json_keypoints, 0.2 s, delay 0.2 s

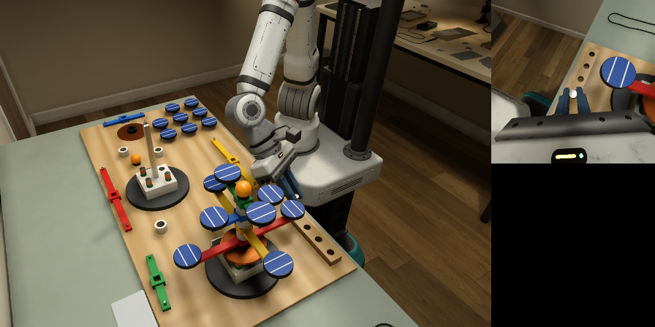R 310 327 929, -28 52 -81, 88 48 0, 13. Camera 708 792 1508, -39 -67 -63, -87 50 0
{"arm": {"points": [343.3, 264.7, 1025.7, 295.4, 319.2, 928.8, 324.0, 334.9, 928.9]}}

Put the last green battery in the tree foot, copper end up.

{"arm": {"points": [360.3, 178.8, 1051.8, 327.8, 242.4, 954.8, 346.7, 248.9, 954.8]}}
